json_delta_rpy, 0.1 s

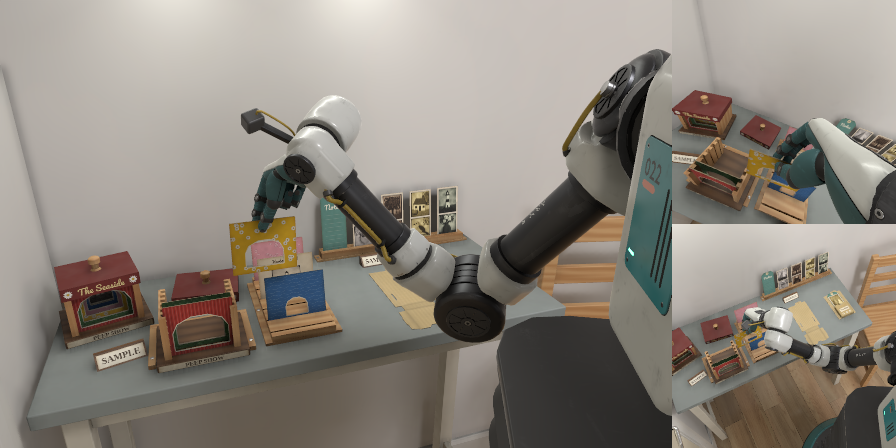R 506 -365 217, 35 14 -93, 46 -89 5, 0, tips 15 41 124, 24 52 125, 6 53 125, -10 41 58, -21 40 52. Base. Camera 235 369 526, 18 -91 -38, -98 -19 -2

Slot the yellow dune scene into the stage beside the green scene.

{"arm": {"position": {"x": 21.1, "y": 11.4, "z": -1.5}, "ring": {"ring_x": -0.9, "ring_y": 0.7, "ring_z": -0.6}}}
